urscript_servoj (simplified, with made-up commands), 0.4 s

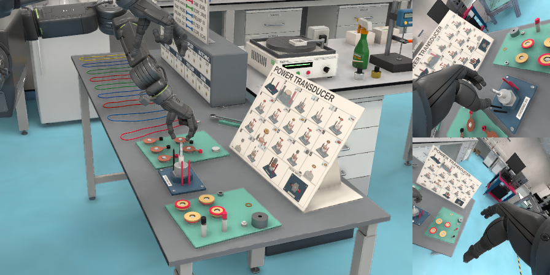R joints -2 123 27 107 111 -67 31, 463 -331 460, 0 0 -100, 100 0 0, 81, tips 13 -11 103, 20 89 104, 5 90 105, -8 34 56, -18 32 50. L joints 98 9 -114 91 58 -59 83, 548 -63 140, 0 4 -100, -97 25 1, 28, tips 12 -19 104, 20 -60 106, 6 -60 106, -8 -34 54, -19 -33 49. Torso joints 785. Base. Camera 359 -1416 753, 17 89 -41, 98 -18 2
right: servoj([-0.0409, 2.1507, 0.4637, 1.8672, 1.9308, -1.1705, 0.5461])
right: rq_move(0)
right: set_thumb([0.013, -0.011, 0.103])
right: set_index([0.020, 0.089, 0.104])
right: set_middle([0.005, 0.090, 0.105])
right: set_ring([-0.008, 0.034, 0.056])
right: set_little([-0.018, 0.032, 0.050])
left: servoj([1.7118, 0.1495, -1.9845, 1.5914, 1.0111, -1.0284, 1.4449])
left: rq_move(167)
left: set_thumb([0.012, -0.019, 0.104])
left: set_index([0.020, -0.060, 0.106])
left: set_middle([0.006, -0.060, 0.106])
left: set_ring([-0.008, -0.034, 0.054])
left: set_little([-0.019, -0.033, 0.049])
set_torso([0.785])
set_base([0.000, 0.000, 0.0000])

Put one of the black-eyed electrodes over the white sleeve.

right: servoj([-0.0401, 2.1496, 0.4632, 1.8667, 1.9307, -1.1710, 0.5452])
right: set_thumb([0.013, -0.010, 0.103])
left: servoj([1.7477, 0.2264, -2.0417, 1.6321, 1.0784, -1.3460, 1.9427])
left: rq_move(168)
left: set_thumb([0.012, -0.020, 0.104])
left: set_ring([-0.008, -0.034, 0.055])
left: set_little([-0.018, -0.033, 0.049])
